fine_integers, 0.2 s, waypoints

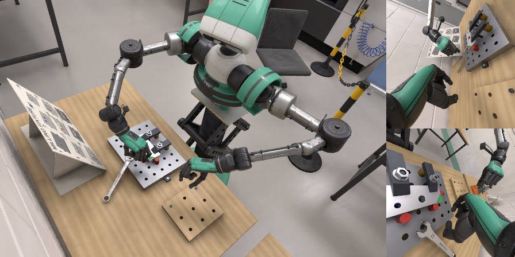R 520 57 86, 22 22 -95, -60 80 5, 14, tips 17 26 106, 17 68 108, 6 43 74, -10 40 66, -21 39 60. L 449 278 151, 57 3 -82, -36 91 -22, 16, tips 15 -25 124, 15 -68 126, 6 -44 74, -10 -40 66, -22 -39 60. Base. Camera 820 564 970, -51 -43 -75, -75 64 14
51994,5682,8584,-8920,27151,2017,1437,1741,2618,10646,1708,6808,10780,642,4302,7381,-960,4012,6626,-2104,3894,5973,44917,27751,15141,-5565,24741,-1366,1561,1517,-2531,12439,1501,-6810,12556,634,-4374,7404,-975,-4040,6613,-2155,-3927,5968,0,0,0

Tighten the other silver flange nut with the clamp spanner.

52224,5681,8435,-8911,27184,2021,1486,1732,2613,10638,1719,6751,10787,638,4316,7309,-963,4031,6599,-2067,3860,5929,45155,27751,15010,-5570,24776,-1360,1603,1532,-2497,12475,1481,-6835,12558,643,-4378,7331,-987,-4004,6591,-2101,-3873,5899,2565,1,-1
